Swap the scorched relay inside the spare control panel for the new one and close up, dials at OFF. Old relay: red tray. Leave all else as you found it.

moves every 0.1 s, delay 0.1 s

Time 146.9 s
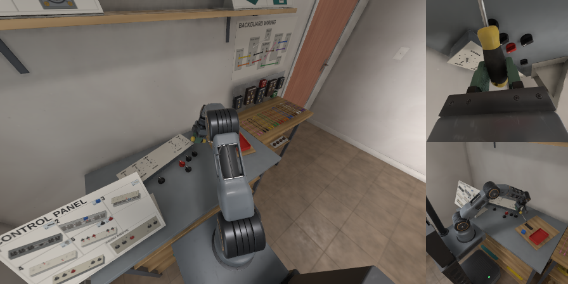C545 R476654407466593487536500407034e507570339

R519489507504500491500
R520490507504500491500
R520491508503500490500
R520492508503500490500
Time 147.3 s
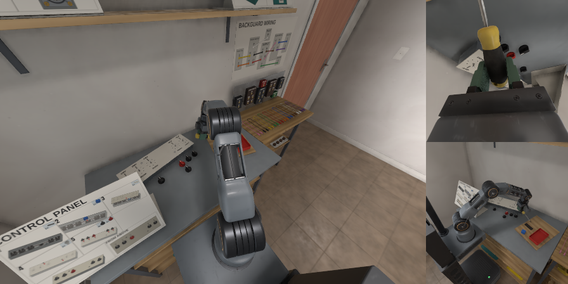C545 R484650410479597492536500407034e509568337

R521494507503500491500
R522495508504500491500
R521496508504500491500
R521497508504500490500
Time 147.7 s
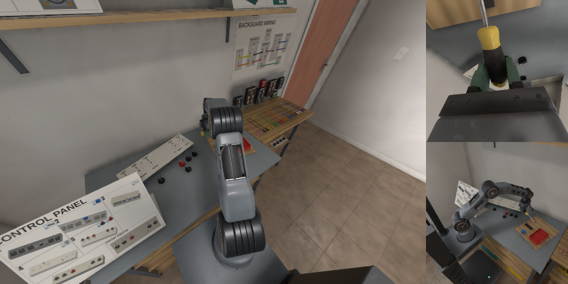C545 R494648413493600497536500407034e510567337

R520498508503500491500
R513500505502500494500
R505503502
R500503500
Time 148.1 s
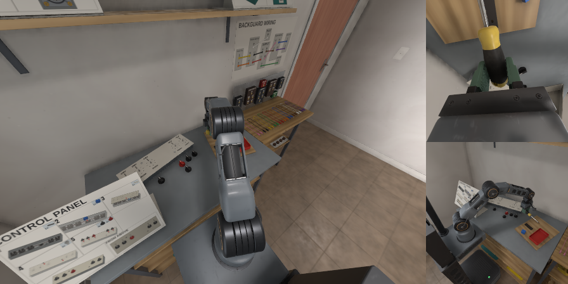C545 R498648415500600500536500407034e510568337

hold
hold
R500502499
R500504500
hold
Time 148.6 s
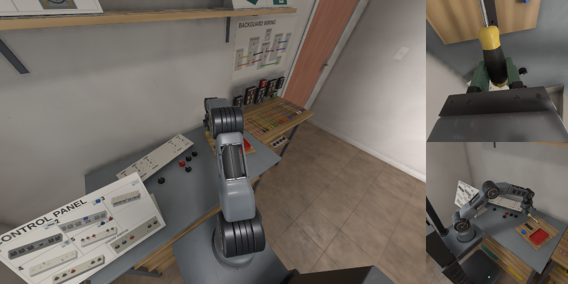C545 R498649415500600500536500407034e510568337

hold
hold
R500501499
R500503500
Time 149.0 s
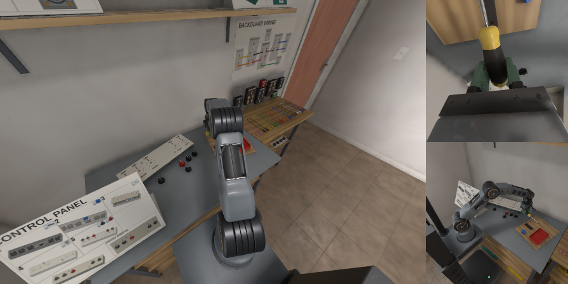C545 R498650415500600500536500407034e510568337

hold
R500501500
hold
hold
R500501500
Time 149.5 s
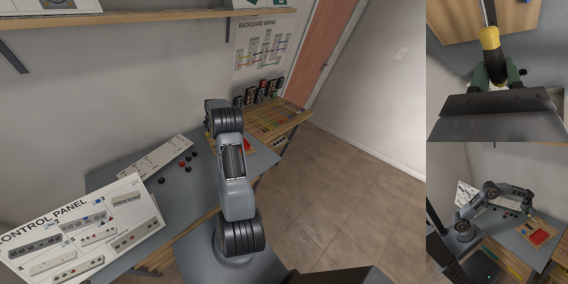C545 R498651415500600500536500407034e510568338

R500503500
hold
hold
hold
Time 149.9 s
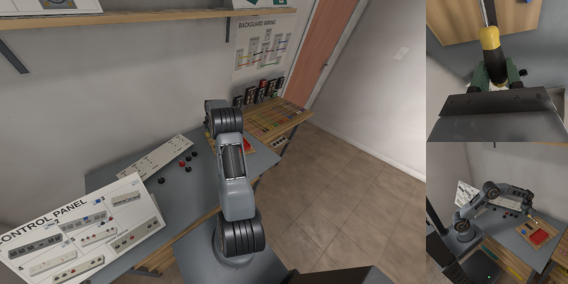C545 R498652415500600500536500407034e510569338

R500502500
R500503500
R500503500
hold
hold
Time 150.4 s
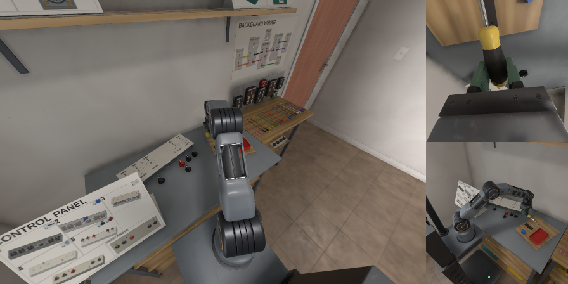C545 R498653415500600500536500407034e510569338

hold
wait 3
R498499508503479497490
R496499516505457495500
R494500520505447493500
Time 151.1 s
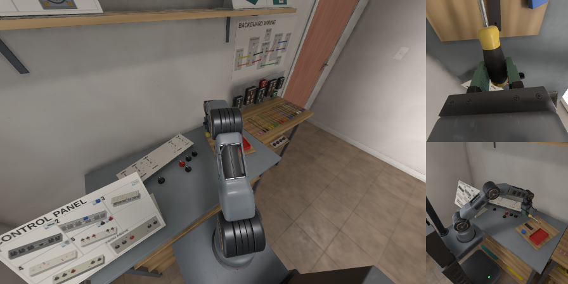C545 R497652418503600504562501422034e509570339

R494500520505447491500
R494499519505447490500
R494499519503447488500
R494500520502447487500
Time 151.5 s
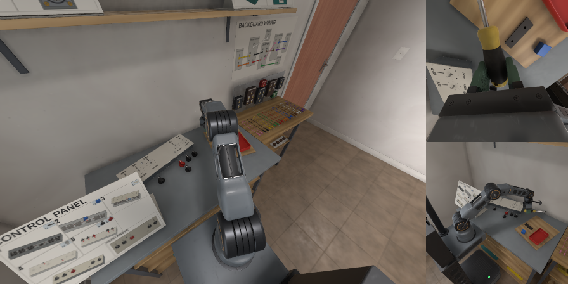C545 R495652426510599514599492486033e506574341

R494500520501448486500
R495499519501448485500
R495499519500448483500
R494499519499449482500
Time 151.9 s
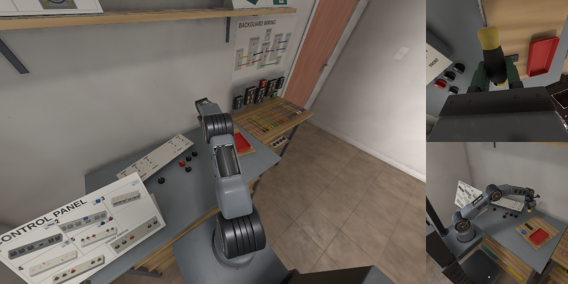C545 R492652436517595525571471564033e503579344

R493499520498449481500
R494499519497450480500
R495499519496451478500
R494499520496451477500
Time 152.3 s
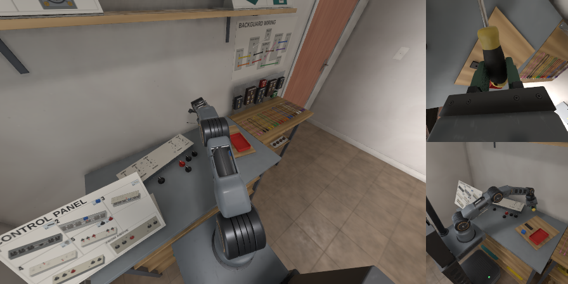C545 R490652444523591534501464593033e501586347

R494499520495452476500
R494500519494454475500
R495502517494458476500
R496508513495468481500
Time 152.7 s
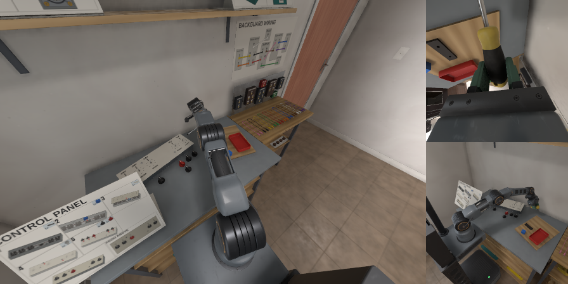C545 R488653451529586543436484575033e498596349

R497514509497478487500
R498521505498488493500
R499523502
R500516500
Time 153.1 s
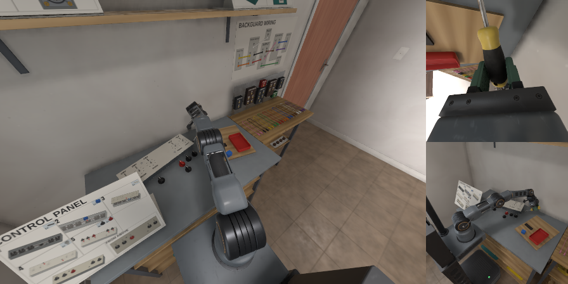C545 R487660453530584545424492565033e497603351

R500506500
hold
hold
R493495491497500503508
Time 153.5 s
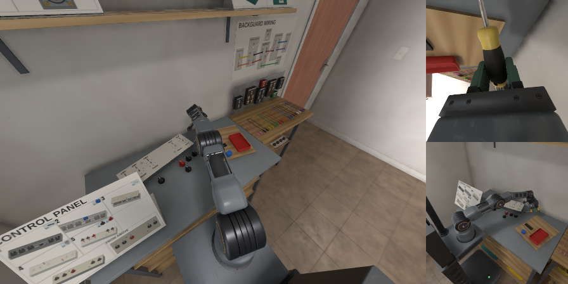C545 R487662453530584545425492565033e497604351

R486490482494499506500
R484485480493499507500
R487486482492499507500
R488486484491499507508
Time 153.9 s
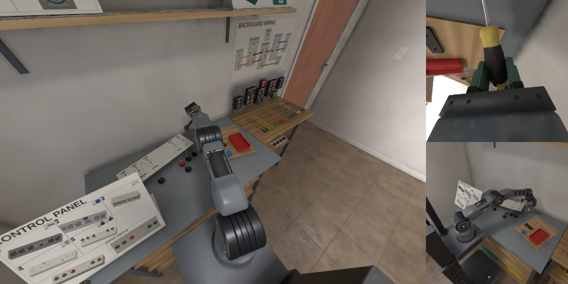C545 R481657446522590538425491565034e496594348

R488487484492499507500
R488488484492499507500
R487489484492499506508
R487490483492499506500
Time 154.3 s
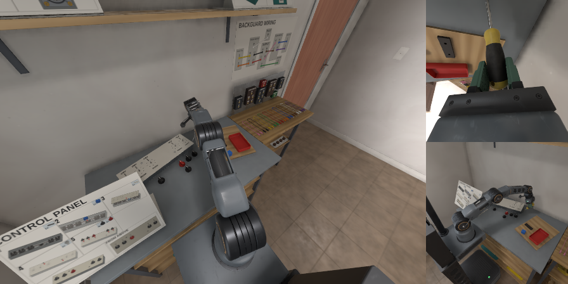C545 R476652440513595528425491565033e496589347

R486491483492499506500
R486492482492499507500
R486493483492499507500
R486495482493499507500
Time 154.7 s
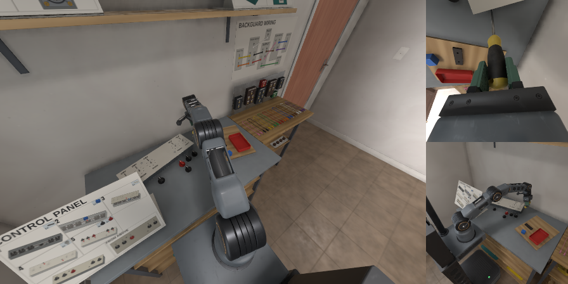C545 R471649432504598517424492565033e496585345

R485496482493499507500
R485497482492499507500
R486498484492499506500
R491501490495500504500
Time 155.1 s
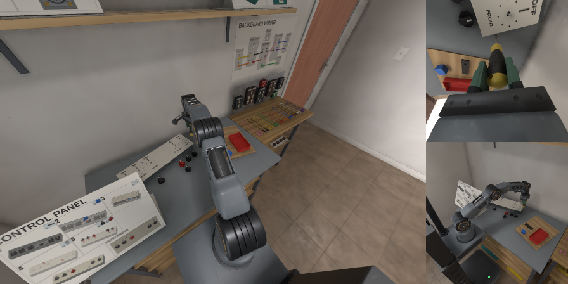C545 R465648425495600507425491565033e496583343

R496503496
hold
hold
hold
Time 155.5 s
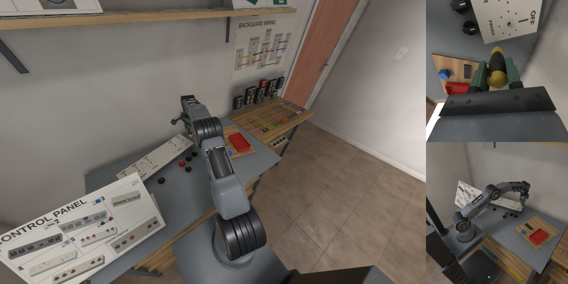C545 R464648424493600506425491565033e495583343

R500502500
R500504500
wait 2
R500503501500500500490
R500501501
R501499501
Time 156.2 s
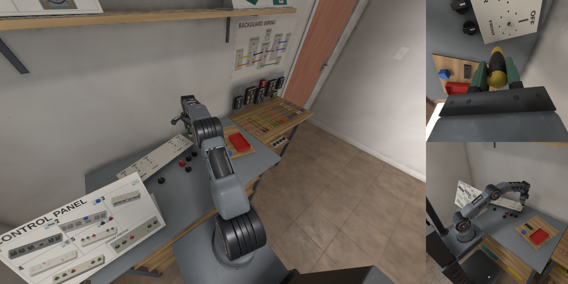C545 R464648424493600506425491565033e495583343

R502494502
R502481502
R501469500
R500464499500502500500
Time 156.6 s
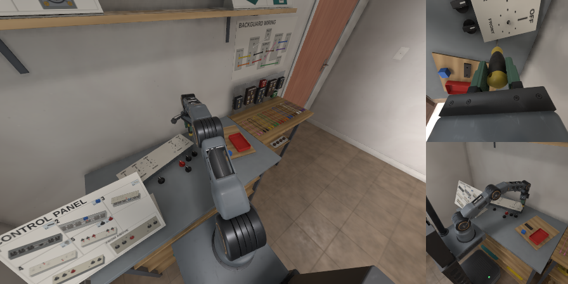C545 R464644425493600506425491565032e496581342

R499466498499506500500
R497471497498519501500
R494478494497532501500
R491485491496544502500
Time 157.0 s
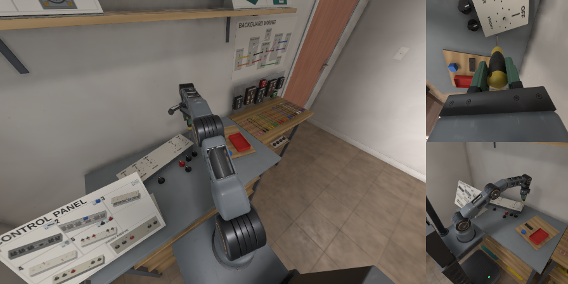C545 R463630424494600505439492578032e496579341

R489491490496550502500
R488495488496553502500
R488498487496553502500
R487500486496553502500
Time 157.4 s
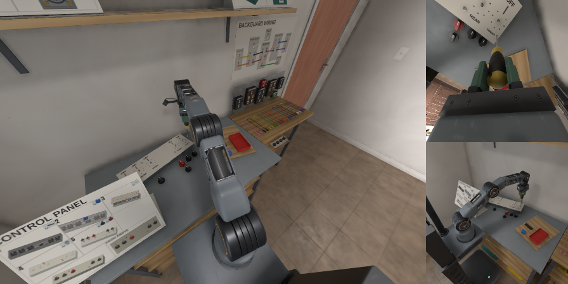C545 R459627419495600504505496600032e494576338

R487500487496553501500
R487500487496553501500
R486499487497554501500
R487500486497554501500
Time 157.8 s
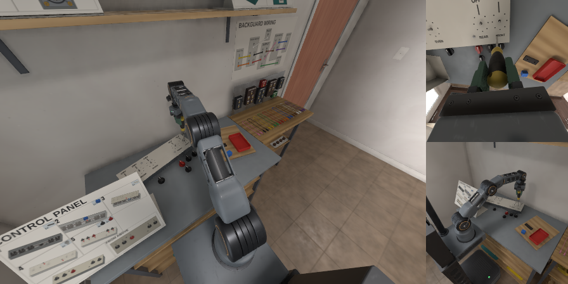C545 R453627414497600503573500569032e491573335

R487500486497553501500
R487500487497553501500
R487499487497554501500
R487500487497554500500
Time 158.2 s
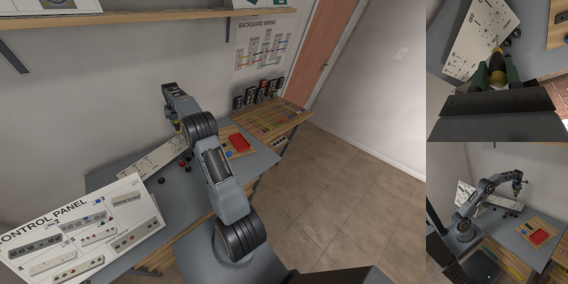C545 R447627408498600502599502489032e489571333

R487500487498553500500
R487500486498553500500
R487501486498553500500
R489505488498549500500
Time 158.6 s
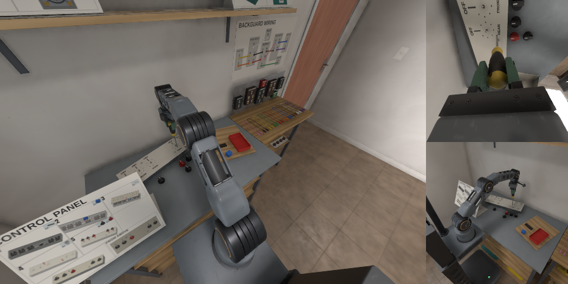C545 R442627402499600500564501423032e487569330

R490508491499542499500
R494507495500526500500
R498505498500510500500
hold
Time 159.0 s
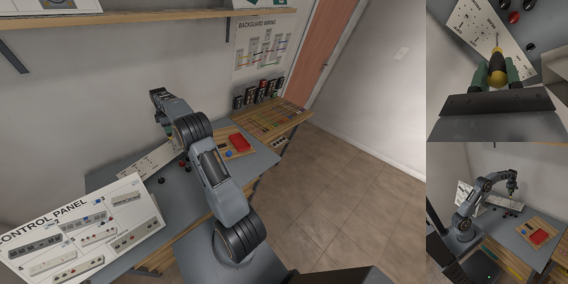C545 R439630399500600500529500404032e486569329

R500500500
R500500500500500500500
hold
hold
R502500499500520501500
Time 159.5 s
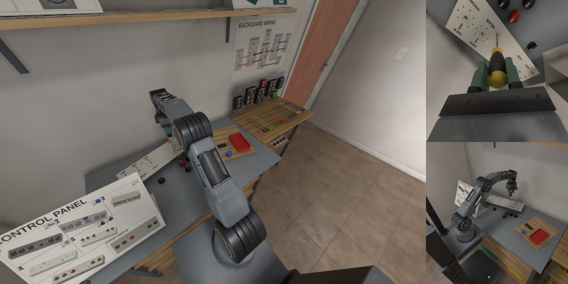C545 R439631399500600500529500404032e485569329

R504501499499540502500
R503502499499549501500
R501502499500548500500
R499502499500548500500
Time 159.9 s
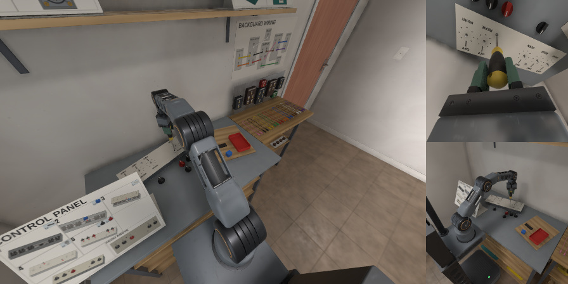C545 R440632399499600500468500405032e486568328

R499502499500546500500
R500505500500530500500
R500508500500507500500
R500506500500477500500
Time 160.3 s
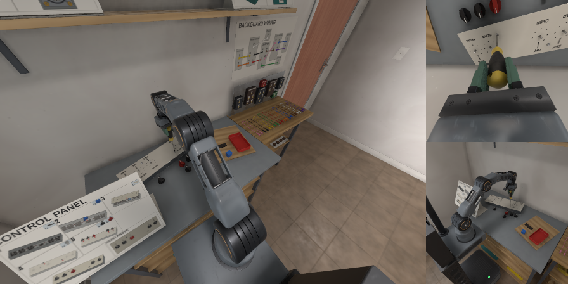C545 R440633399499600501432500427032e486568328

R501504501500453500500
R501504501500441499500
R501504501500438499500
R500504501501437499500
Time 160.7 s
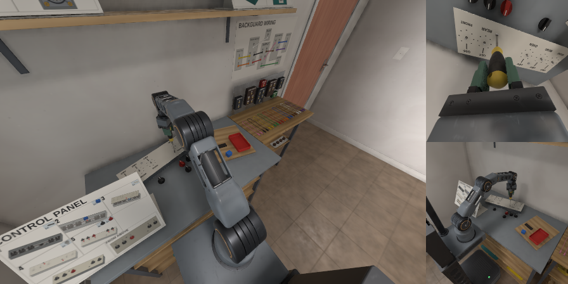C545 R440633399498600500511500401032e486569329

R500504502500437499500
R500503502500437499500
R500502501500437499500
R500503501501437500500
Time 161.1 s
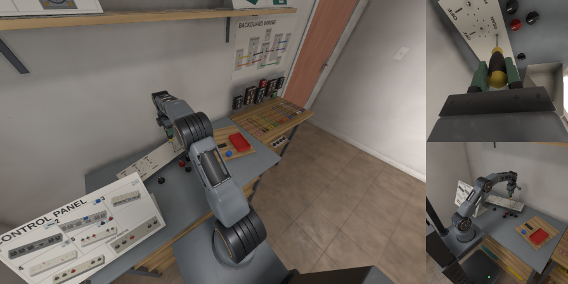C545 R440633400499600499584500446032e486570330

R500503501501438500500
R499503501501438499500
R498503501501437499500
R499503500501437499500
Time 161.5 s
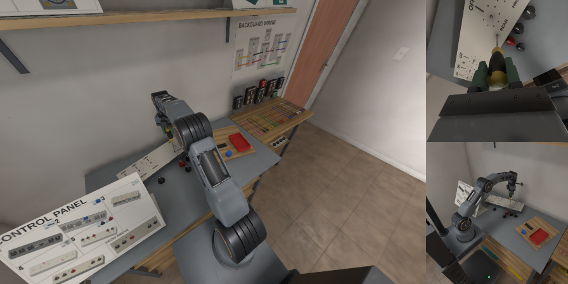C545 R439633400500600499598500520032e485571330

R499503500501437499500
R499503500501437499500
R499503500501438499500
R499503500501437500500
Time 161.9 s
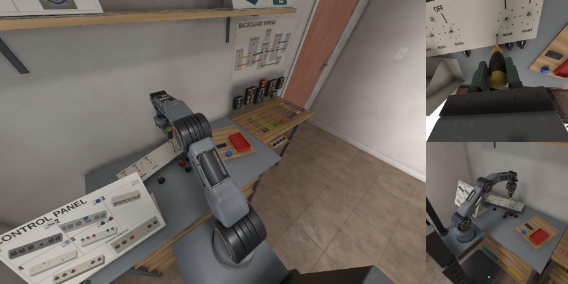C545 R439633400501600499547500589032e485571330

R500503499501437500500
R500503499501438500500
R500503499501438499500
R500503499501437499500
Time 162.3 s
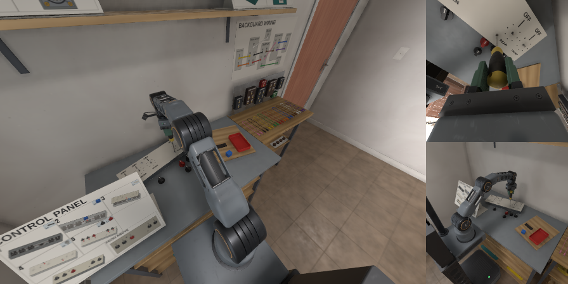C545 R439633399501600501461500592032e485570329

R500503500500437499500
R501503500500437500500
R501503500500438500500
R501503500500438500500
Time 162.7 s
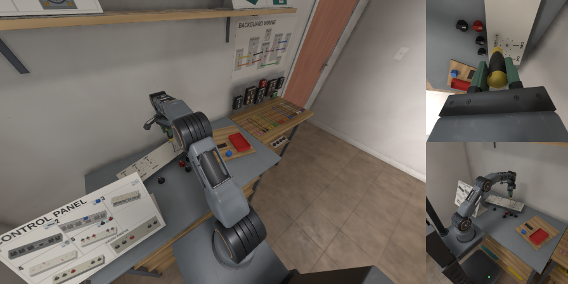C545 R439633399500600501404500528032e485569329

R501503500500441500500
R501503500500462500500
R501503500500485500500
R500503500
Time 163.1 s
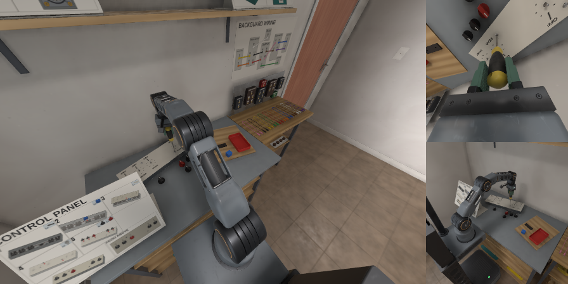C545 R440633399499600501404500473032e486568328

hold
R500501500500501500500
R498493498500508500500
R495486497500517500500
R490486494499532501500
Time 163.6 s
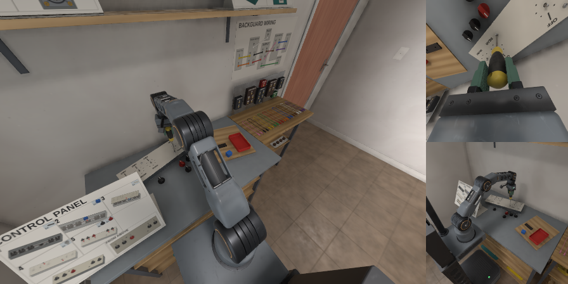C545 R439631398500600502401500485032e486568327

R487494493499545502500
R485499493499552502500
R485500492499553501500
R485499492499554501500
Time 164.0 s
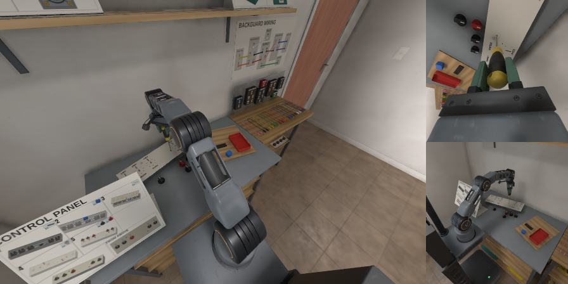C545 R433629395499600502414498551032e483568326

R486500492499554501500
R485499492499553502500
R485499492499553502500
R485499493499553502500
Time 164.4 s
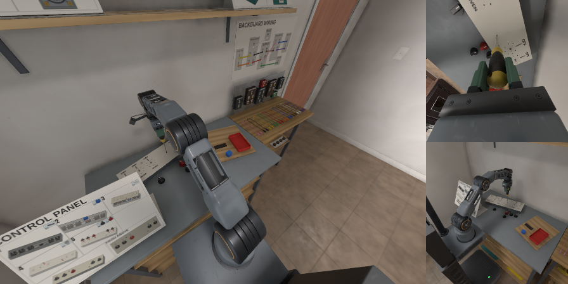C545 R428629392498600502465498594032e481569325

R485500492499553502500
R486500492498553502500
R485500492498554502500
R485499493498554502500
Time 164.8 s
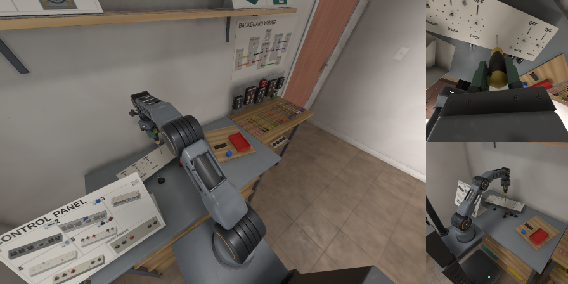C545 R421629389498600502539499592032e478570324

R485499492498554502500
R486499492498553502500
R486500492498553502500
R486500492498553502500
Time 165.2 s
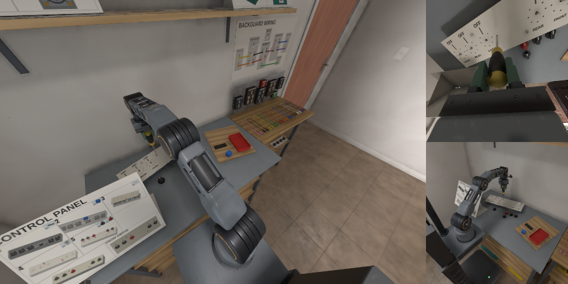C545 R415629386497600502592502538032e475572323

R485499492498553502500
R485499492498553502500
R485500493498553502500
R485500492498554502500
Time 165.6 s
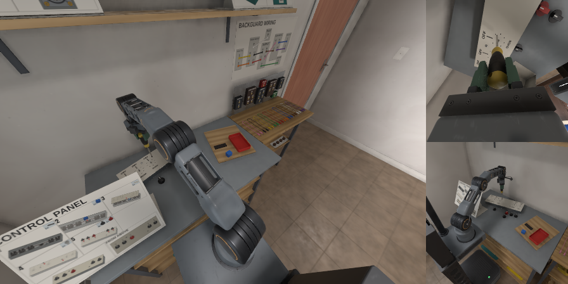C545 R409629382496600503593504464032e472575322

R486499492498554502500
R486499492498553503500
R485499492498553503500
R485499492497554503500
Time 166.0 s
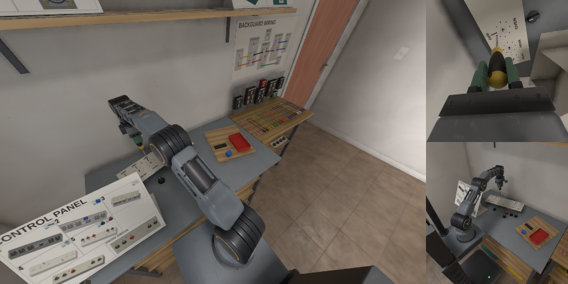C545 R403629379496600504542505409032e468577321

R485500492497553502500
R487502493497548502500
R489504495498541502500
R493504497499526501500
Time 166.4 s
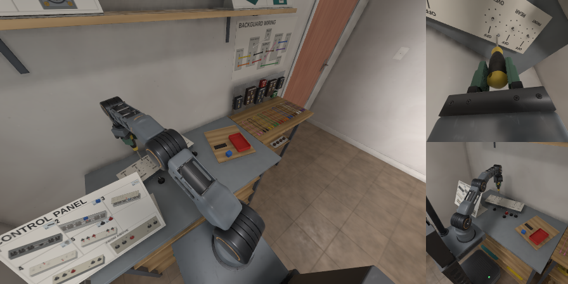C545 R397629376495600503471502404032e465581321

R497504498
hold
hold
hold
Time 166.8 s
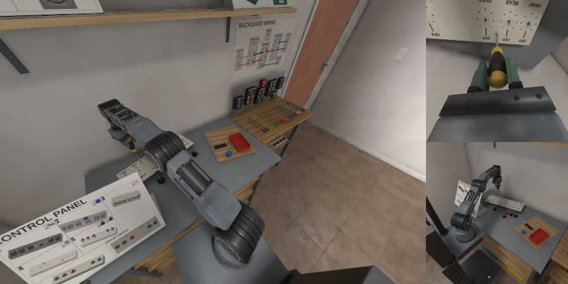C545 R396630375496600504457501410032e465582321

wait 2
R501503501500501501500
R502507501
R502509501
R501508501500496500500
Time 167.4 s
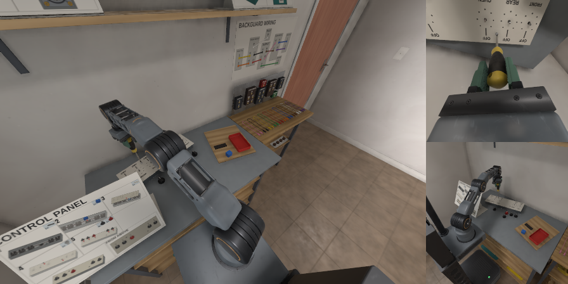C545 R396632376495600504456501410032e465581321

R500505501501475499500
R501503501502453498500
R500504501503441498500
R500504501503438498500
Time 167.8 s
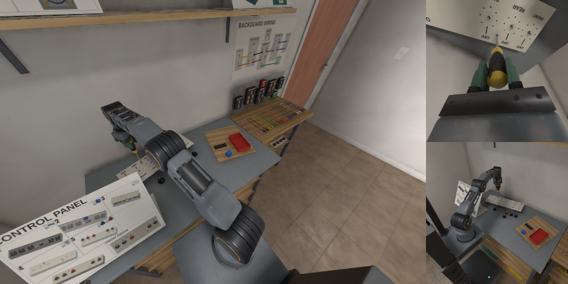C545 R396633376494600503498503400032e465581321

R500503502503437497500
R499502502503438497500
R499502501503438497500
R500502501504438498500
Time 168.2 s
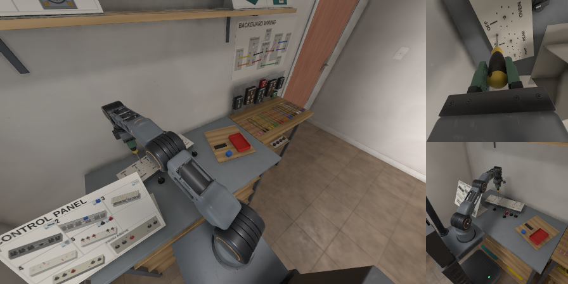C545 R396634377495600502583505445032e464584322

R499502501504438498500
R499502501503438497500
R498502500504438497500
R499502500504438498500
